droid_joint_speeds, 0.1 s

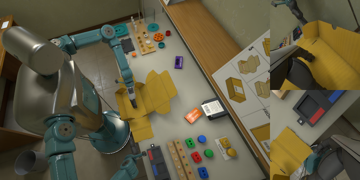R joints 43 90 -80 119 101 -37 101, 291 -298 72, 4 91 -40, 5 -41 -91, 69, tips 15 5 125, 21 88 126, 4 89 125. L joints 84 23 -122 99 79 -18 -12, 363 2 15, 1 -3 -100, 0 100 -3, 96, tips 16 12 123, 21 -106 124, 5 -106 125. Torso joints 342. Base. Camera 388 -440 993, 1 47 -88, 96 -26 -13

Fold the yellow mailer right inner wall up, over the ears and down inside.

[0.00, 0.00, 0.00, 0.00, 0.00, 0.00, 0.00, 0.28, 0.000, 0.000, 0.000, 0.000, 0.000, 0.000, 0.000, 0.000, 0.000, 0.00, 0.00, 0.00, 0.00, 0.00, 0.00, 0.00, 0.00, -0.003, 0.009, -0.001, 0.000, 0.000, 0.000, 0.000, 0.000, 0.000, 0.000, 0.000, 0.000, 0.00]
